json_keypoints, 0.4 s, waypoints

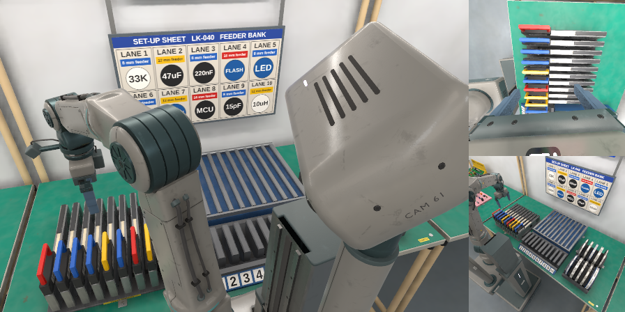R 213 -392 283, 0 0 -100, 0 -100 0, 110. Base. Camera 138 286 827, -34 -74 -58, -92 40 3
{"arm": {"points": [213.0, -392.3, 403.4, 212.9, -327.3, 283.4, 212.9, -457.3, 283.4]}, "base": [0.0, 0.0, 0.000]}

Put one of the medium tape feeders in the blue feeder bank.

{"arm": {"points": [213.1, -391.9, 403.4, 213.1, -326.9, 283.4, 213.1, -456.9, 283.4]}, "base": [-107.0, 1.9, -0.037]}
